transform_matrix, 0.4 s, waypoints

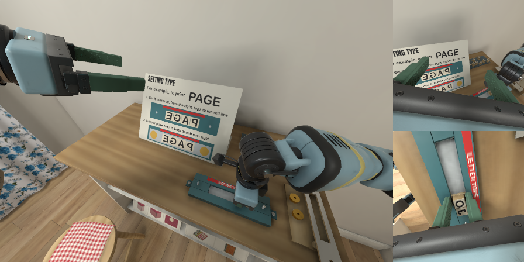R 385 -126 856, 1 -2 -100, 94 -34 2, 27. L 468 141 1196, 63 -71 -31, -77 -63 -11, 110. Base. Camera 214 2 1272, 75 2 -66, 2 -100 0
right matrix: 0.338 0.941 0.012 0.385 0.941 -0.338 -0.023 -0.126 -0.017 0.019 -1.000 0.856; gripper: 0.027
left matrix: 0.120 -0.770 0.627 0.468 -0.311 -0.629 -0.713 0.141 0.943 -0.109 -0.314 1.196; gripper: 0.110
base: 0.000 0.000 0.000

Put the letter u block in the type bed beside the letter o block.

right matrix: 0.347 0.938 0.013 0.392 0.938 -0.347 -0.023 -0.130 -0.017 0.020 -1.000 0.885
left matrix: 0.120 -0.770 0.627 0.468 -0.311 -0.629 -0.713 0.140 0.943 -0.109 -0.314 1.196
